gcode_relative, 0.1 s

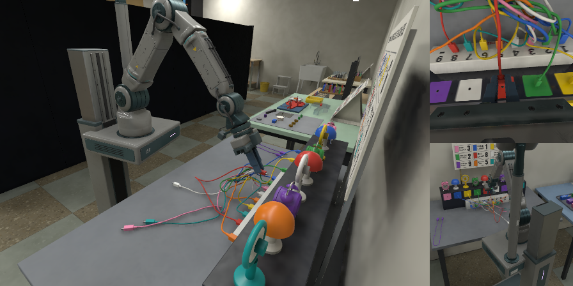R 650 -123 159, 53 -12 -84, 21 98 -1, 12. Camera 729 -751 526, -32 85 -42, 93 37 4

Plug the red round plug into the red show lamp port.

G91 G1 X8.4 Y-1.5 Z-5.8 A0.0 B0.0 C0.0 S6.4
